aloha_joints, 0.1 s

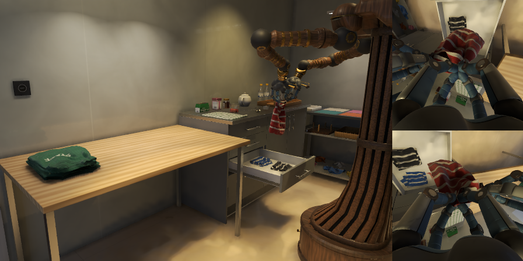R joints 52 80 -107 135 56 -60 44, 534 -46 1089, 26 41 -87, 64 60 48, 8, tips 0 -15 173, 13 -2 173, 0 12 172, -12 -3 171. L joints 49 91 -113 136 55 -50 53, 534 49 1089, 27 -40 -88, -64 61 -47, 3, tips 0 14 174, 11 1 172, -3 -9 171, -10 2 171. Torso joints 494. Base. Camera -414 1921 1319, 67 -71 -22, -73 -69 0
[0.860, 1.596, -1.964, 2.365, 0.959, -0.875, 0.921, 0.02, 0.000, 0.014, 0.174, 0.011, 0.001, 0.172, -0.003, -0.009, 0.171, -0.010, 0.002, 0.171, 0.914, 1.400, -1.863, 2.358, 0.975, -1.048, 0.774, 0.04, 0.000, -0.015, 0.173, 0.013, -0.002, 0.173, 0.000, 0.012, 0.172, -0.012, -0.003, 0.171, 0.494, 0.000, 0.000, 0.000]

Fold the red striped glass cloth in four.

[0.866, 1.596, -1.965, 2.367, 0.957, -0.872, 0.919, 0.00, 0.000, -0.008, 0.158, -0.017, 0.000, 0.149, 0.000, 0.019, 0.149, 0.019, 0.000, 0.149, 0.910, 1.400, -1.862, 2.358, 0.974, -1.052, 0.778, 0.00, 0.000, 0.004, 0.159, -0.016, 0.000, 0.150, 0.000, -0.017, 0.150, 0.016, 0.000, 0.151, 0.494, 0.000, -0.011, 0.001]
